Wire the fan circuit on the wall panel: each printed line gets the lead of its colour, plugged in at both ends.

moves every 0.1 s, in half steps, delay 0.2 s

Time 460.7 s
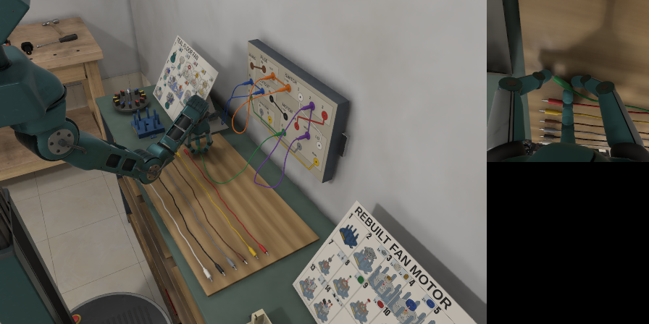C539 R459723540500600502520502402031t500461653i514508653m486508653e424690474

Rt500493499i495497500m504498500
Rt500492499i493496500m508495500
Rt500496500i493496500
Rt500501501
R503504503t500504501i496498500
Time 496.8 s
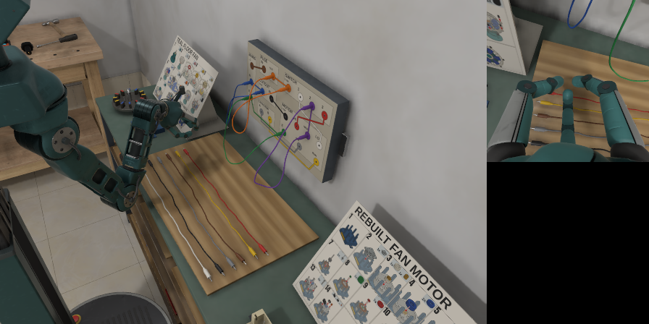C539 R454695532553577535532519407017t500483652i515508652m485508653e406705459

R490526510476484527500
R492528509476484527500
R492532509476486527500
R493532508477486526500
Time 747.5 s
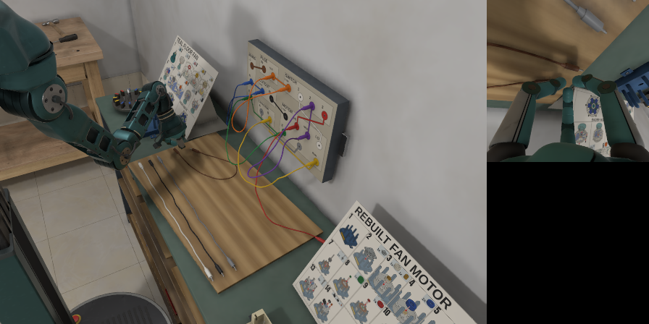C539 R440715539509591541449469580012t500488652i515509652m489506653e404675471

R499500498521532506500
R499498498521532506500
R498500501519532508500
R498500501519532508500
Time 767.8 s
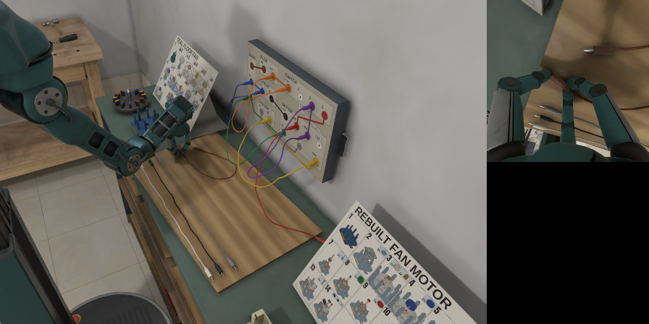C539 R439723536499600502552502415021t500460653i506504653m492504653e413675465

R503506497500500500500t500500497
R502504496509500508500t500499496
R502500496520500515500t500498496
R502498496517500512500
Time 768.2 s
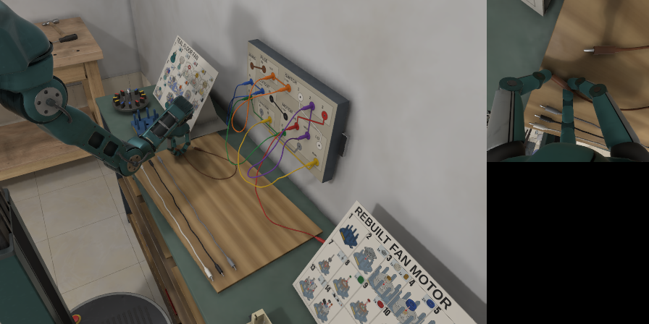C539 R439723536499600503552503415021t500461653i506504653m492505653e413675465

Rt500499501
Rt500500503
hold
hold
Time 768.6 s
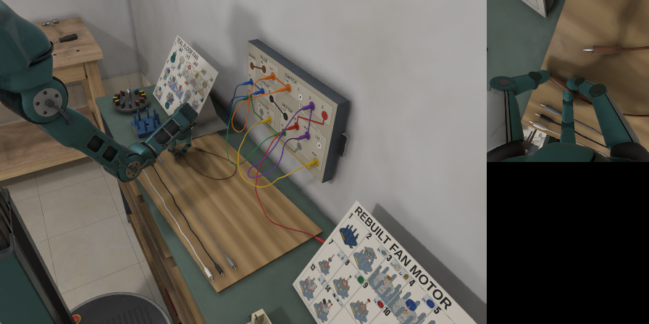C539 R440723536492599513552515416021t500459649i506503653m492505653e414677461

R500500500501500502500
R500500500505500503500t500503501m504498500
R500498497516500510500t500504500
R502496496527500517500t500505500
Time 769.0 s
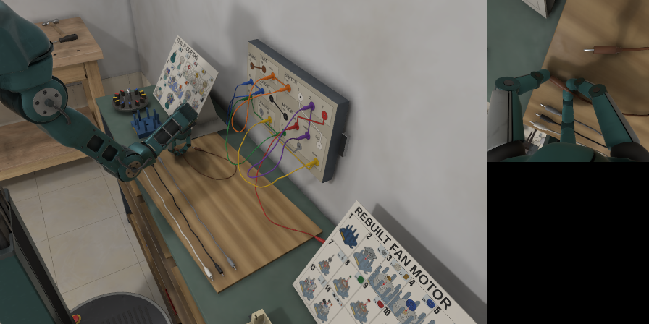C539 R440723536492599513552515416021t500459652i505503653m492504653e414677461

R502496496532500520500t500503499i496498498m503498498
R503496497532500520500t500506498i491495495m509495494
R502498499530500522500t500510497i486492491m514492490
R502498499530500522500t500511497
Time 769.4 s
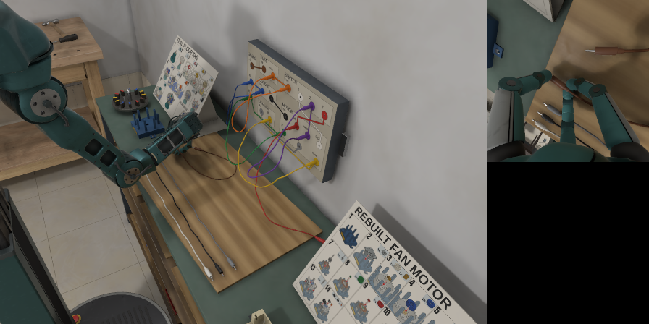C539 R439722536482594529549534420018t500462653i505503653m494503653e414679456

R500500497532500520500t500509498i485491491m515491490
R500500497532500520500t500505499m516491490
R502498499533500522500t500497503i499499500m502499500
R502498499533500522500t500499503
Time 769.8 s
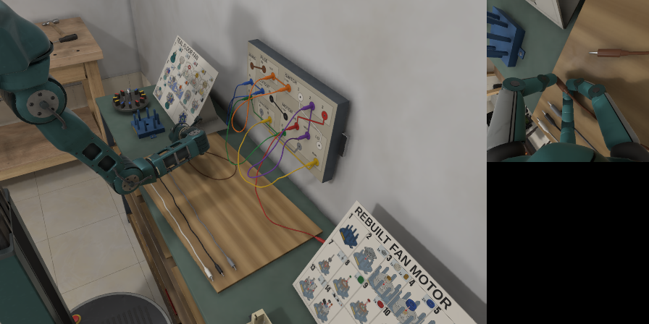C539 R439721536469581550543558431010t500472650i505503652m494504653e415680451

R502500499532500520500m503498499
R502502499527500517500t500504501
R500500500516500510500t500505500
Rt500505500
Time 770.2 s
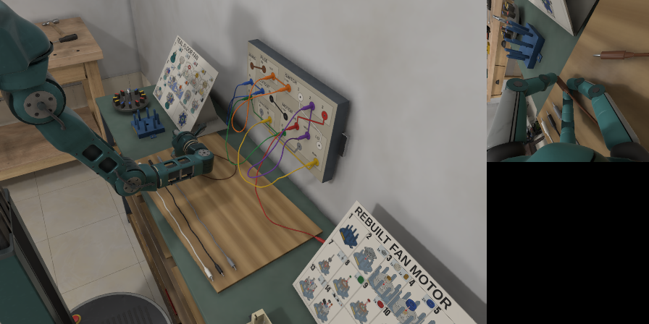C539 R439720536459562567532579448013t500472652i506503654m492504654e418679450

Rt500506500
Rt500505500
Rt500506500
Rt500503498i493496496m508495495
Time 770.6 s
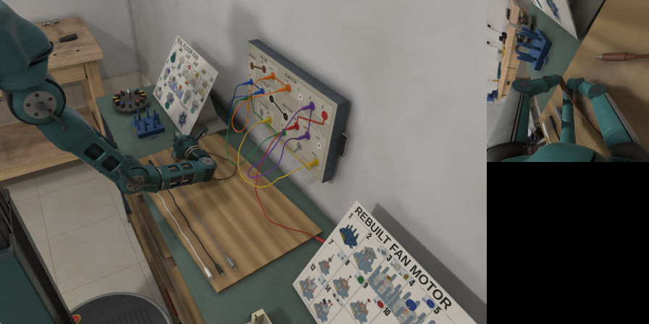C539 R439720536456555572529584454009t500477653i506503654m493504654e420678451

Rt500507496i488493493m513492492
R500498500t500510494i483490489m518489488
R496490498i484491489
R495480497t500509496
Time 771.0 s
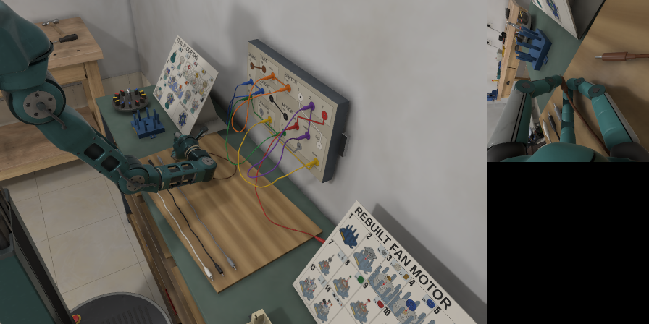C539 R439720536456555571529584453006t500480652i505503653m493504654e420678451

R491472495
R491470495
R495482497
hold
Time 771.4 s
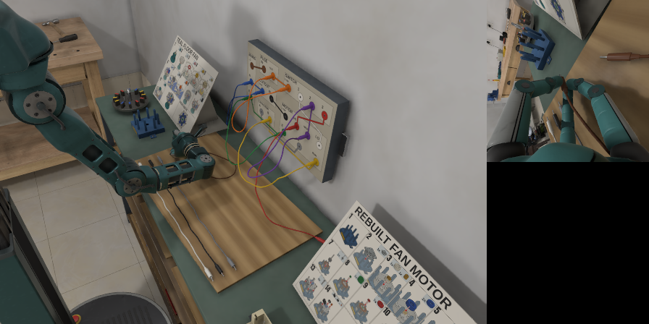C539 R438716536457555571529584453005t500481651i505503653m493504654e418680449

R500500500501500502500
hold
hold
R506488488499500498500
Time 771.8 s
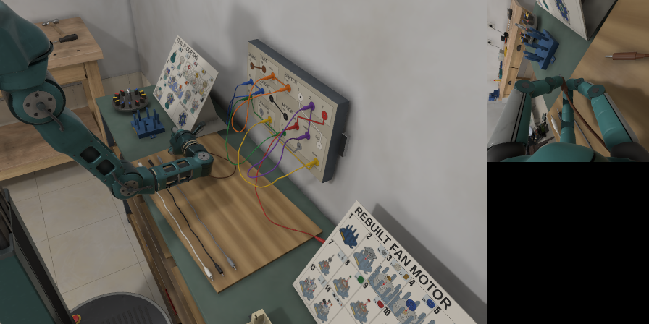C539 R437714536456555571529584453005t500481651i505503653m493504654e416681448

R514474476496502495500
R519460469491504486500
R520452468490504478500
R520448468487506472500
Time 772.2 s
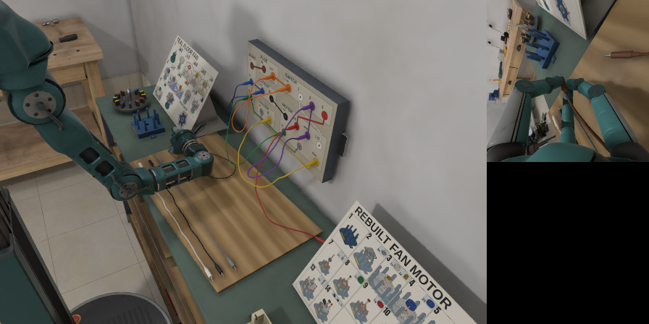C539 R439712533457556571529583453005t500481651i505503653m493504654e415681446

R519446469485508469500
R519448472485510466500
R517450476487510464500
R515452480487510464500
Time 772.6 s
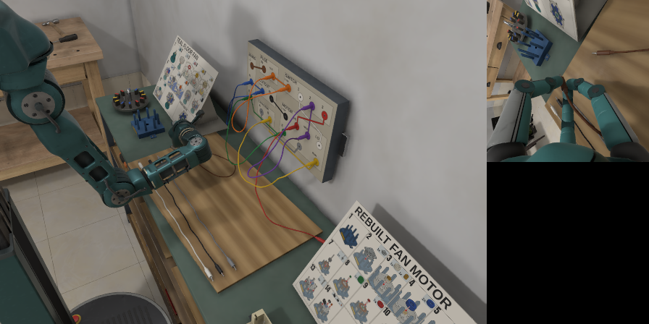C539 R443702526473569567542571443005t500481651i505503653m493504654e411683442

R515452480489512465500
R515456483491514466500
R513458484492514465500
R514458486494514464500
